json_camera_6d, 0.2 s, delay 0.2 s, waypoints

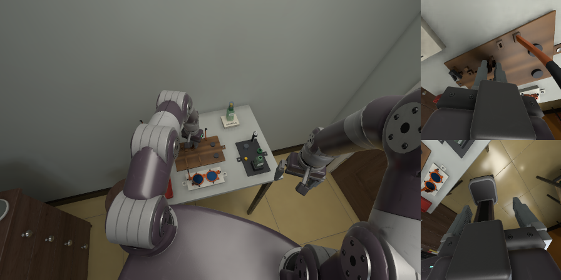R 267 129 659, 0 55 83, 96 24 -16, 94. L -85 23 1055, 0 55 84, 93 30 -20, 19. Base. Camera 933, 0 -55 -84
{"right": {"position": [0.267, 0.129, 0.659], "rotation": [0.287, -0.800, 0.527, 0.958, 0.240, -0.158], "gripper": 0.094}, "left": {"position": [-0.085, 0.023, 1.055], "rotation": [0.358, -0.783, 0.509, 0.934, 0.300, -0.197], "gripper": 0.019}, "base": [0.000, 0.000, 0.000]}

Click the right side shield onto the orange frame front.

{"right": {"position": [0.268, 0.129, 0.658], "rotation": [0.287, -0.800, 0.526, 0.958, 0.240, -0.158], "gripper": 0.094}, "left": {"position": [-0.085, 0.024, 1.057], "rotation": [0.350, -0.789, 0.504, 0.937, 0.294, -0.190], "gripper": 0.000}, "base": [0.000, 0.000, -0.001]}
